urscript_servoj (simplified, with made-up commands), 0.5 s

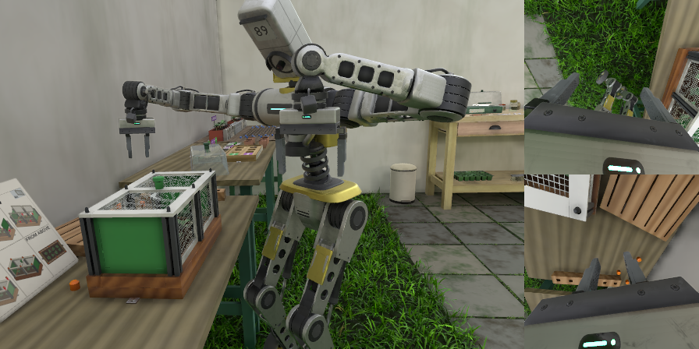R joints 102 63 -91 99 -89 100 -37, 446 -344 258, 3 -10 -99, 95 -30 6, 43. L joints 114 80 -94 115 -77 106 -113, 350 361 292, 0 0 -100, 50 -87 0, 110. Torso joints 395. Base. Camera 873 867 457, -60 -76 -23, -78 63 -5
right: servoj([1.7820, 1.0990, -1.5928, 1.7303, -1.5449, 1.7525, -0.6446])
right: rq_move(156)
left: servoj([1.9860, 1.3879, -1.6372, 2.0038, -1.3524, 1.8477, -1.9744])
left: rq_move(0)
set_torso([0.395])
set_base([0.000, 0.000, 0.0000])

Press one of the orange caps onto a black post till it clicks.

right: servoj([1.7005, 1.3408, -1.6108, 1.6711, -1.6767, 1.6598, -1.1494])
set_base([0.000, 0.000, 0.0002])
